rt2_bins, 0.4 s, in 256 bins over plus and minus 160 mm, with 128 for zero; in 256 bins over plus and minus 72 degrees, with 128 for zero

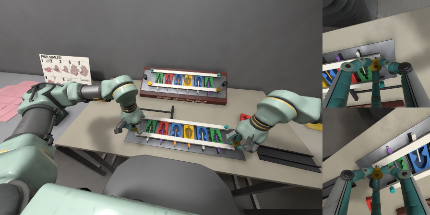R 367 -284 83, 0 0 -100, 88 48 0, 23, tips 0 -18 146, 18 10 146, -17 10 146. L 368 181 85, 0 0 -100, -31 95 0, 23, tips 0 18 146, 18 -10 146, -16 -10 147. Base. Camera 104 12 541, 68 11 -73, 16 -99 0

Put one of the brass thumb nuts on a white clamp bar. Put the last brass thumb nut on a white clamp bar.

0 128 128 123 128 128 86 241 128 128 128 128 128 128 128 128 128 128 127 122 128 128 86 241 128 128 128 127 128 127 128 128 128 128 128 128
